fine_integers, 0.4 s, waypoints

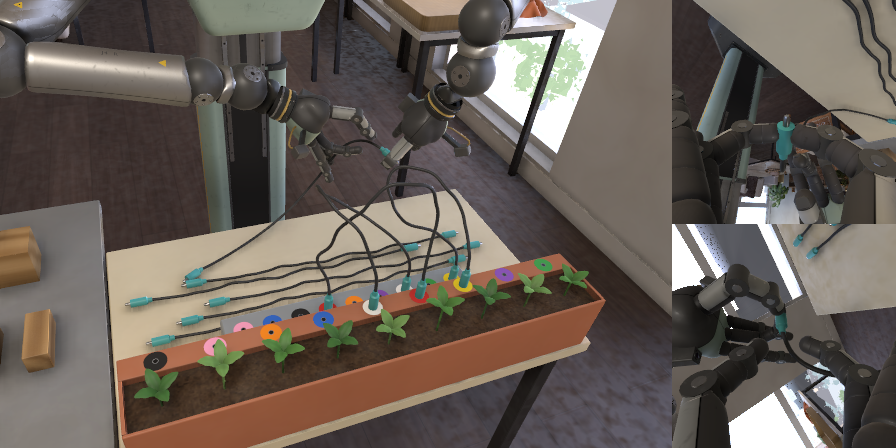R 396 109 197, 25 86 -45, -38 -34 -86, 27, tips 0 -23 145, 23 101 131, 0 21 147, -23 102 130. L 418 163 162, -36 -31 -88, 66 -75 -1, 6, tips 0 14 128, 23 -89 140, 0 -10 130, -23 -83 143. Base. Camera 1162 -278 711, -70 32 -64, 36 93 7
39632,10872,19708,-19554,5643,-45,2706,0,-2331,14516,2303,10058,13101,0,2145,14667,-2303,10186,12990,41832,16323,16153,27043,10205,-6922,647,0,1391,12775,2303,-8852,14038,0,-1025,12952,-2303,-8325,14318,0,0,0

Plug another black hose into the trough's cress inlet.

39851,11431,19308,-19541,5715,-26,2661,0,-2339,14509,2303,10335,12829,0,2155,14662,-2303,10334,12840,41613,15765,16553,27042,9821,-7249,0,0,-257,11693,2303,-8903,14011,0,1571,11061,-2303,-8290,14337,-36,41,2
